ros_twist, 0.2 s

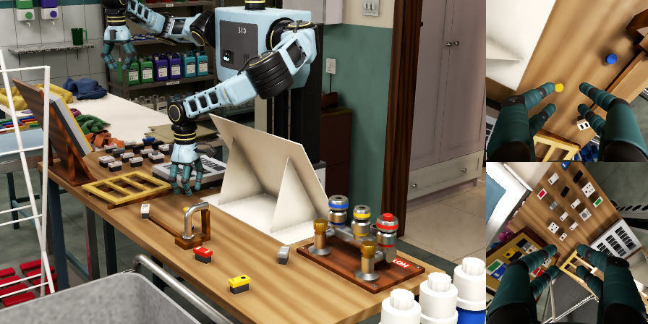R 321 -401 354, 0 0 -100, -71 71 0, 27, tips 19 -22 131, 19 22 131, -19 22 131, -19 -22 131. L 381 118 83, -1 0 -100, 86 52 0, 34, tips 19 25 131, 19 -25 131, -19 -25 131, -19 25 131. Base. Camera 1208 1537 684, -56 -77 -31, -81 59 -1

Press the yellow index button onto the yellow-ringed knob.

right_twist: {linear: {x: 0.000, y: -0.002, z: -0.001}, angular: {x: 0.00, y: 0.00, z: 0.00}}
right_gripper: {position: 0.027}
right_thumb: {thumb_x: 0.000, thumb_y: 0.000, thumb_z: 0.000}
right_index: {index_x: 0.000, index_y: 0.000, index_z: 0.000}
right_middle: {middle_x: 0.000, middle_y: 0.000, middle_z: 0.000}
right_ring: {ring_x: 0.000, ring_y: 0.000, ring_z: 0.000}
left_twist: {linear: {x: -0.004, y: -0.104, z: -0.060}, angular: {x: -0.01, y: 0.02, z: -0.44}}
left_gripper: {position: 0.034}
left_thumb: {thumb_x: 0.000, thumb_y: 0.000, thumb_z: 0.000}
left_index: {index_x: 0.000, index_y: 0.000, index_z: 0.000}
left_middle: {middle_x: 0.000, middle_y: 0.000, middle_z: 0.000}
left_ring: {ring_x: 0.000, ring_y: 0.000, ring_z: 0.000}
cmd_vel: {linear: {x: 0.000, y: 0.000}, angular: {z: 0.00}}
